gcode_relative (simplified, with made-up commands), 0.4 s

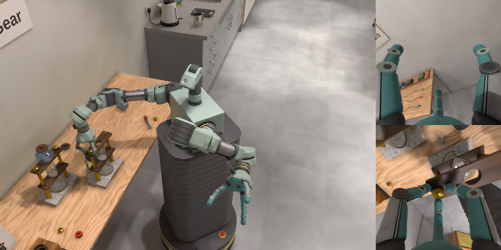R 560 -165 271, 0 0 -100, -99 15 0, 35, tips 0 -25 146, 22 13 146, -22 12 147. L 202 626 544, 69 72 -7, 72 -69 0, 142, tips 0 82 147, 71 -41 147, -71 -41 147. Base. Camera 619 1147 1500, -33 -68 -66, -90 44 -1

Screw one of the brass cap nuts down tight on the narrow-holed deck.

T1 G91 G1 X0.1 Y0.2 Z0.0 A0.1 B0.1 C23.3 S22.6
T1 M100 (thumb) 0.0 6.5 0.0
T1 M100 (index) -6.0 -3.3 0.1
T1 M100 (middle) 6.2 -3.1 0.1
